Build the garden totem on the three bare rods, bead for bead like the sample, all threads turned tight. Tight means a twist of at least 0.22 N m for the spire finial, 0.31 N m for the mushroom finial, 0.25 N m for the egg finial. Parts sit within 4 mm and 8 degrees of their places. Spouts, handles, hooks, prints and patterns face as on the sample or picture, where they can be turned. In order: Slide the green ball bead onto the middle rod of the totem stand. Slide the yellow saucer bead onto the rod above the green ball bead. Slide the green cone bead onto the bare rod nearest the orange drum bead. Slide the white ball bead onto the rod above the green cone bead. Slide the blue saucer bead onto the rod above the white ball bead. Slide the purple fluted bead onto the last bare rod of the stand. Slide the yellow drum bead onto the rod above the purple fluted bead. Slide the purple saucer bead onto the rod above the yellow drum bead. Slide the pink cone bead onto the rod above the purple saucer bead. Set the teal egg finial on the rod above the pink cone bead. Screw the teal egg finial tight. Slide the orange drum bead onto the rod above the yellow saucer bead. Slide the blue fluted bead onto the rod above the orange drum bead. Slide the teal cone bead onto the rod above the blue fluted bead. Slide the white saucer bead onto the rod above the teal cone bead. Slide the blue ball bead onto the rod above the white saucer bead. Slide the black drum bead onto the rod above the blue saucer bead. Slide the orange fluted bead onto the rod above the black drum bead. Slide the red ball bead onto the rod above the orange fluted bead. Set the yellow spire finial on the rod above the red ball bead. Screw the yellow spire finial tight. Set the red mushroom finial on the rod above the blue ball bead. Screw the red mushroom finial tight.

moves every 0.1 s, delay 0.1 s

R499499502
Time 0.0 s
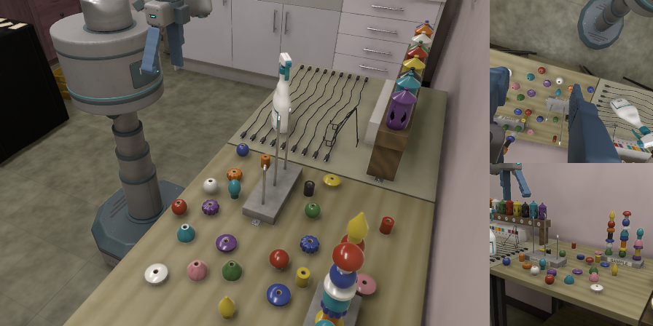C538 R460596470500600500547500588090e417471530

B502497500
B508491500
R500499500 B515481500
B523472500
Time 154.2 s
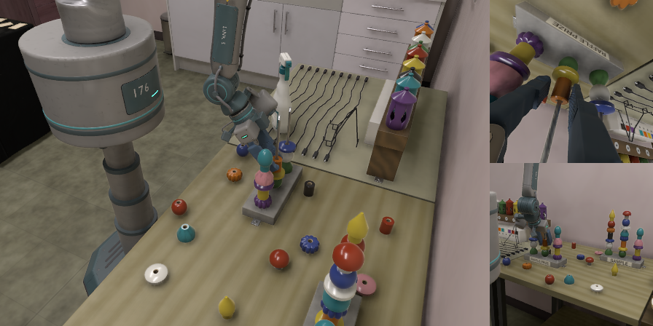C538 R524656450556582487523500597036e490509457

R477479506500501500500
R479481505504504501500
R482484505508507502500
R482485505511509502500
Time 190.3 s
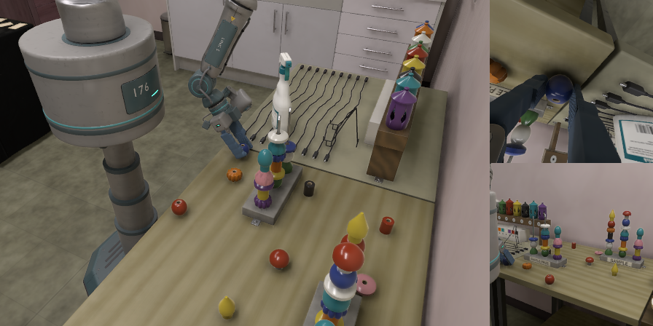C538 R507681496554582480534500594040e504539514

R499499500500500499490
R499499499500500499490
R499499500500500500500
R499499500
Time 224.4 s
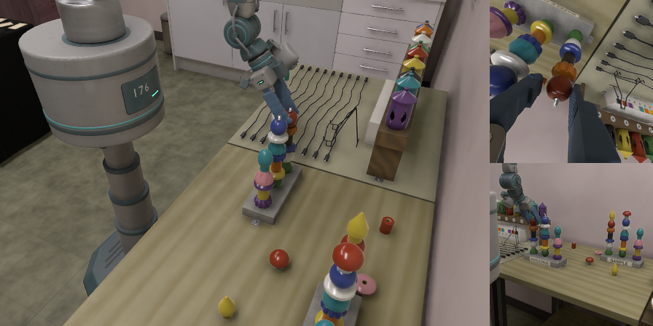C538 R536631469553582479536500593048e486485485

R466476501500500502500
R462482488500500505500
R462493475500500509500
R467504463500501512500
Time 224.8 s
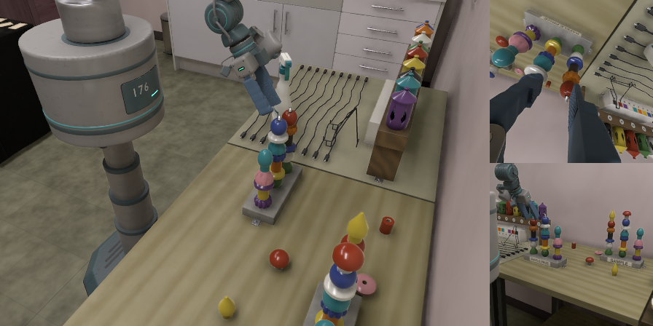C538 R521623467549585479536502593048e478476484

R471511456500501512500
R475514454501500512500
R475515454502499512500
R476516454502499512500
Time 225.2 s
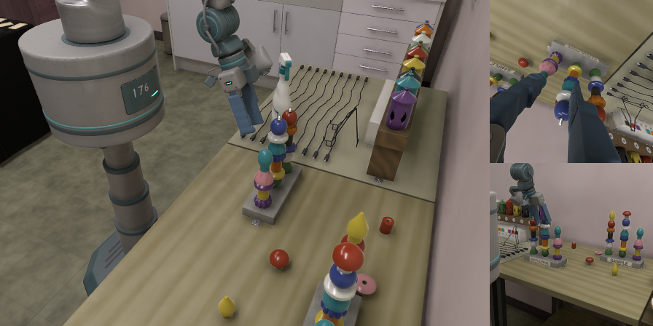C538 R510628449533592480535507593048e473475470

R477516453502498512500
R479515453503496511500
R481515453504495510500
R483515453504494508500
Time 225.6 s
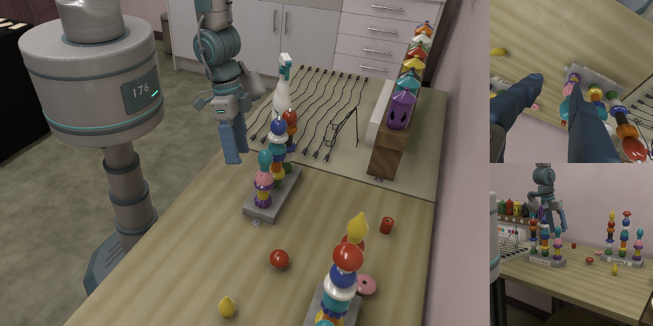C538 R500635428518597486529508595048e469480453

R486515452504493507497
R487516451504492506500
R488516450503491506500
R491515451503490505500
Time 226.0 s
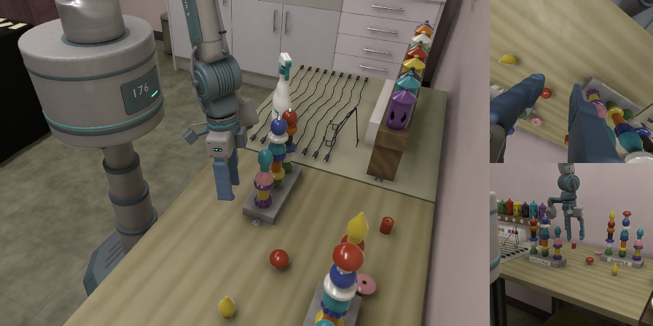C538 R495642407509599494518504598045e464489438

R494515451502490504500
R497515451502490504500
R498515451501491503500
R498515451500491502500
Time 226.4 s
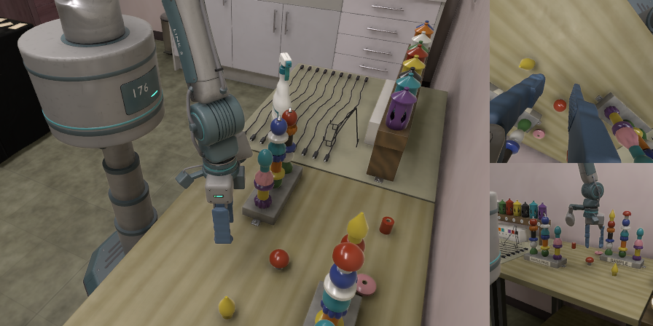C538 R492649385503600500502500600045e460501425

R498516452499491502500
R499519456499492501500
R499521462499494501500
R499519475499496501500
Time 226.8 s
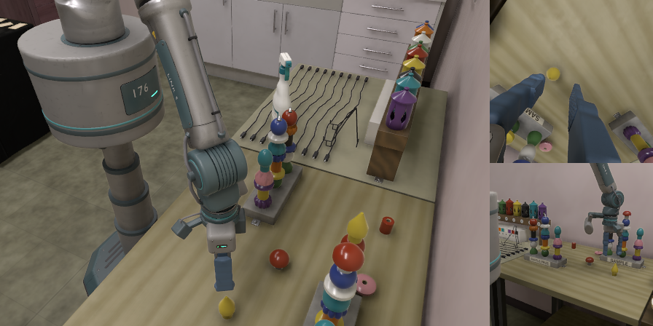C538 R491658364500600501490499599045e457518416

R500515488
R500508497
hold
R500498501499500499500
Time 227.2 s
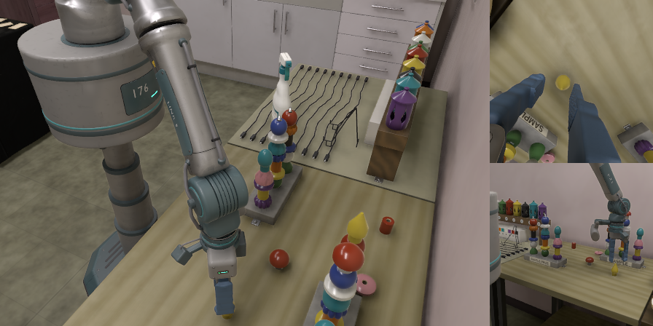C538 R491664359499600501487499599045e457528413

hold
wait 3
R500498502
R501498503
R501498503
